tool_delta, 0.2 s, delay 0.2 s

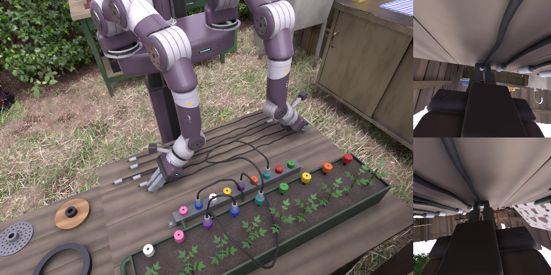R -225 687 473, -67 68 -30, 41 0 -91, 11. L 344 687 728, 66 69 30, -41 -1 91, 11. Base. Camera 706, -5 70 71, 100 6 0

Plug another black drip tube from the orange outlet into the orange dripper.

R493498491500502502489 L493504491500501498489 B500500500
